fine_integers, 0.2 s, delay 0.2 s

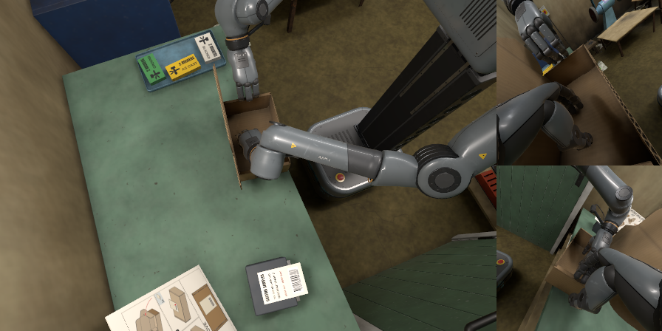R 527 -152 897, -4 2 -100, 19 98 1, 29, tips 17 23 123, 26 69 124, 6 69 124, -15 70 121. L 576 14 819, 0 0 -100, -3 100 0, 50, tips 17 -14 123, 27 -80 125, 6 -81 124, -16 -81 121. Base. Camera 698 296 1657, -10 -28 -96, -93 36 -1
52725,-15153,89710,-2939,-30869,-221,2914,1668,2335,12327,2552,6889,12443,560,6909,12420,-1461,6974,12125,57593,1440,81883,-500,31388,-20,5039,1672,-1364,12349,2661,-8043,12469,560,-8062,12442,-1559,-8052,12096,0,0,0

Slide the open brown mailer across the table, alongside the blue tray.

53026,-15282,88170,-2935,-30791,-74,3042,1678,2334,12329,2546,7115,12506,560,7045,12470,-1445,6970,12128,57437,1747,80355,-514,31491,100,4852,1779,-1572,12372,2659,-8001,12502,560,-8144,12553,-1559,-8094,12099,-1,0,0
